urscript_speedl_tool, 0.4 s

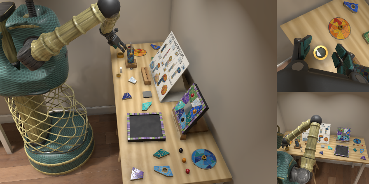R -137 953 1736, 38 82 42, 73 1 -68, 75. Camera 1808, 0 62 78, 100 0 0

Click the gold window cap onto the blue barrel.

speedl(in_tool([-0.032, 0.005, 0.046, 0.00, 0.00, 0.00]), a=5)
rq_move(104)
